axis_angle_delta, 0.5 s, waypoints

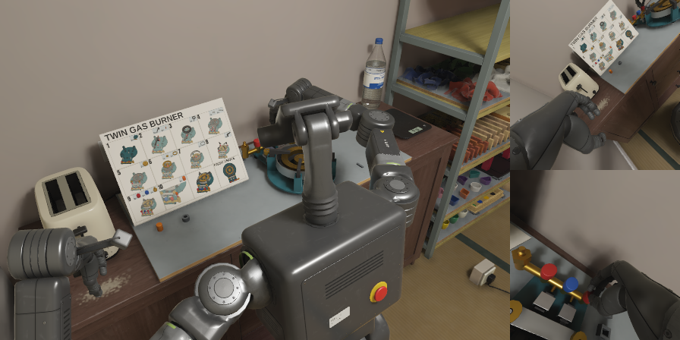R 710 -353 100, 1 1 -100, 100 1 1, 0, tips 13 40 123, 24 57 125, 6 52 124, -10 40 63, -21 39 56. L 213 409 258, 0 0 -100, -97 26 0, 34, tips 15 -23 124, 23 -71 126, 6 -71 126, -10 -40 66, -22 -39 60. Base. Camera -366 374 847, 71 -40 -59, -53 -85 -5

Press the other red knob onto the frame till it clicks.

right position: 0.0 -0.3 -2.4; rotation: -0.42 0.84 -0.33 0.9; thumb: 0.3 0.8 -0.2; index: -0.1 -0.6 -0.2; middle: 0.0 -0.1 0.0; ring: 0.0 0.0 -0.5; little: 0.0 0.1 -0.4
left position: 0.2 -0.1 0.1; rotation: -0.40 0.75 -0.53 0.4; gripper: 3.4; thumb: 0.0 0.1 0.0; ring: 0.0 0.0 0.0; little: 0.0 0.0 0.0
base: 0.0 0.0 0.0
